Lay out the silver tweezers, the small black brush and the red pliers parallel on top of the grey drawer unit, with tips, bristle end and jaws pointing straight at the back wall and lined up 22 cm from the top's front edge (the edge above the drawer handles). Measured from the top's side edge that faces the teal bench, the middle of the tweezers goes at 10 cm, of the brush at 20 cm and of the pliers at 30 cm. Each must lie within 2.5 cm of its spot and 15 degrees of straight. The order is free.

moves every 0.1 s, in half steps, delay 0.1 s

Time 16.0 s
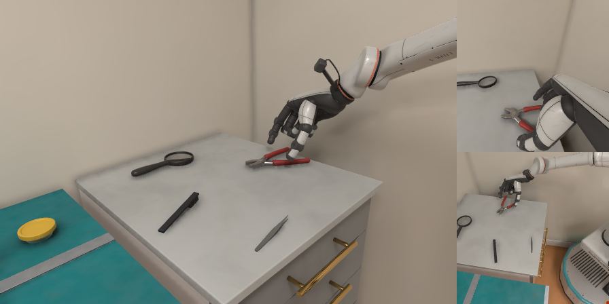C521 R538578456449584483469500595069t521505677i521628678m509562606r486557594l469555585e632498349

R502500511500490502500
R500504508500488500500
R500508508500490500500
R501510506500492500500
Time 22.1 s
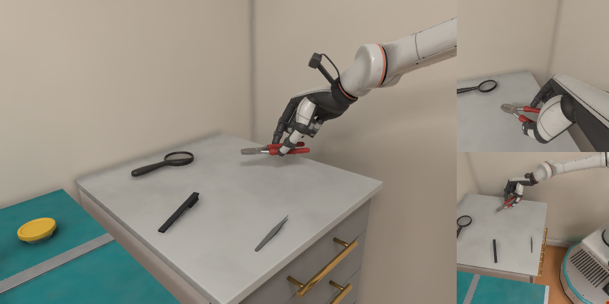C521 R536573444445584496493499600024t522535676i521598677m509564589r485560580l469559572e636492334

R498496463498520498500
R498498463500520498500
R496498460500522500500
R498498461498522500500t503515497r500501499
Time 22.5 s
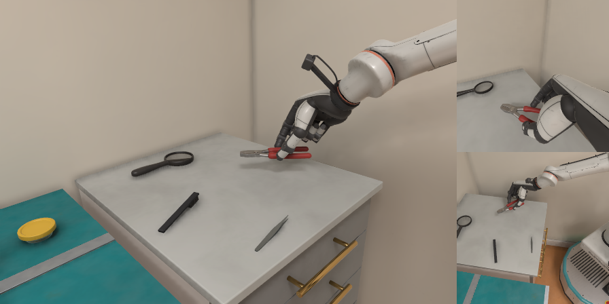C521 R536573437446584505509500600024t522535676i521598677m509564589r485560580l469559572e638491327

R497498456498526500500
R497498448498532498500
R496498442500536498500
R496498442500538500500
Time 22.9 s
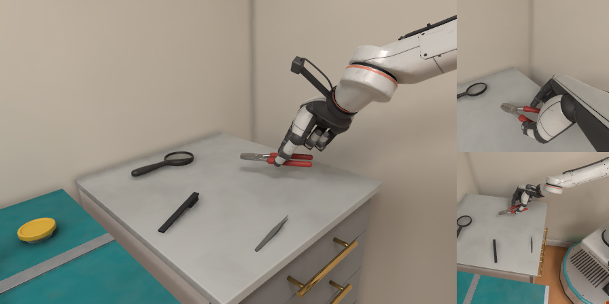C521 R535573427449584518532499595025t523535676i521598677m509564589r486561579l469559572e639490322

R496504442498538500500
R496506442498538498500
R496512442498538498500
R496522444498536500500
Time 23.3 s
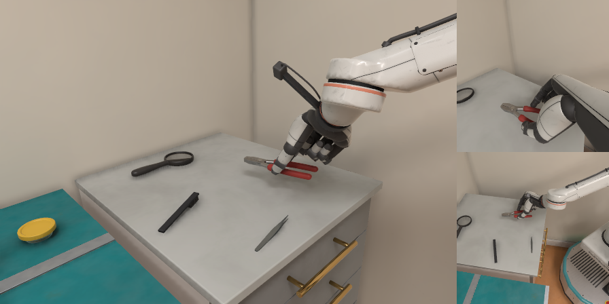C521 R535574415456584532558499582025t523535676i521598677m509564589r486561579l469559572e635490321

R497526450498532500500
R498530463498524498500
R499528477498514498500
R501526488498508500500
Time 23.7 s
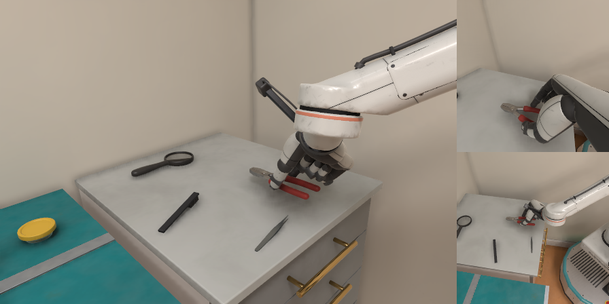C521 R534580407463584540572499569025t523535676i521598677m509564589r486561579l469559572e627492322

R503520495
R502512498
R502506500t500509498i501492498
Rt500501500i500499500
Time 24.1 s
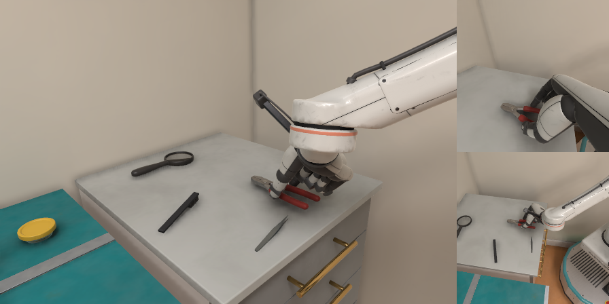C521 R534584407463584540573499568025t523535676i521598677m509564589r486561579l469559572e626493323

R502500498t500499500i500501500
Rt500498500i500501500
Rt500496500i500503500m500500501r500500501l500500501
Rt500493500i500506500m500498507r500499502l500499502
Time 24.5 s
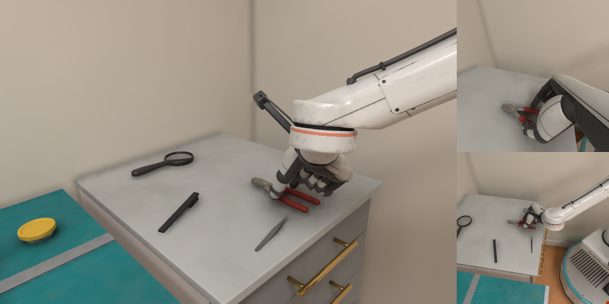C521 R535584407463584540573499568028t522533676i521600677m509564589r486561580l469559572e626492323

Rt499494500m500497510r500497509l501497507
Rm500498510r500498506l501498505
Rm500500508l502497505
Rm500501506r500500503l501498504
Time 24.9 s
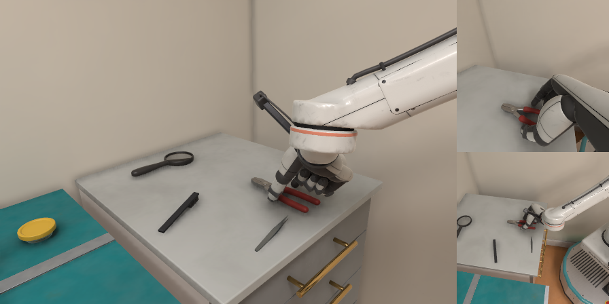C521 R535584407463584540573499569035t522527676i521605677m509561601r486558587l469556579e626493323

hold
Rr500500503l500500503
Rm500500501r500500503
Rr500500503l500501502
hold
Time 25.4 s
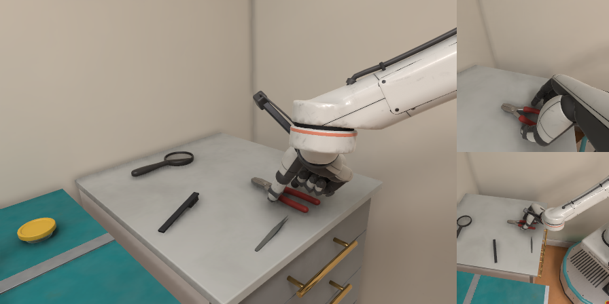C521 R535584407463584540573499569035t522527676i521605677m509562605r486558592l469555583e626493323

R500492500t500495500i500505500r500499502l501501501
R500480500
R502464500
R502450500
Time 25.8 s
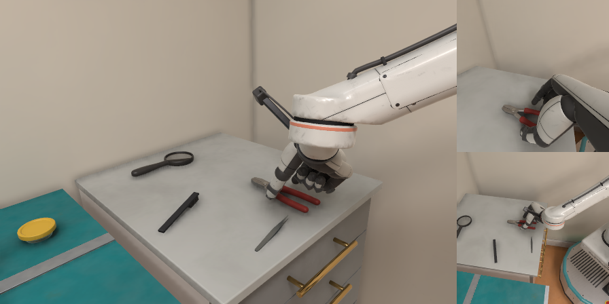C521 R534580407463584540573499569042t521523676i521610677m509562605r486557594l470556584e627492322

R502446500
R502454500
R502472500
R500486500
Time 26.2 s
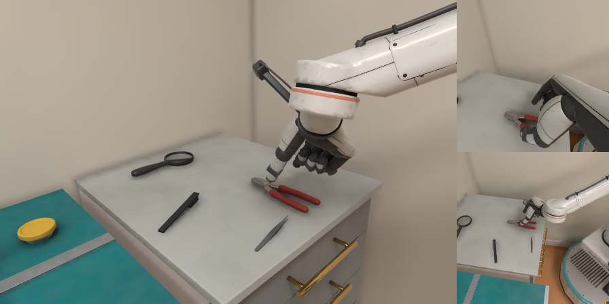C521 R535571407463584540573500569042t521522676i521610677m509562605r486557594l470556584e630491321

hold
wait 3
Ri500501501
Rt500497501i500505502
Rt500486502i500515502
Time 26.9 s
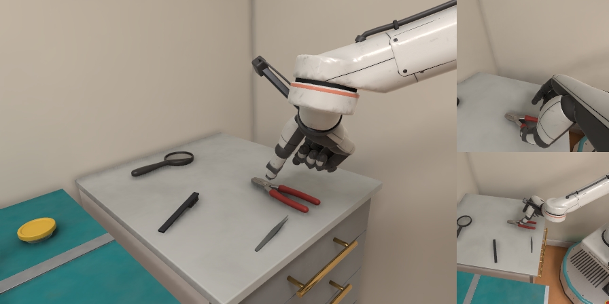C521 R534570407463584540573499569043t522522676i521611678m509562605r486557594l470556584e630491321

Rt500478502i500528500
Rt500469498i500529497
Rt500476497
Ri501509498
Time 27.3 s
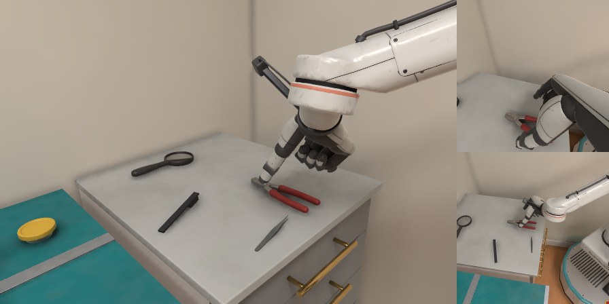C521 R534570407463584540573499569088t521493677i521643678m509562605r486557594l470556584e630491321

hold
Ri500502500
hold
Rt500506501i500492502
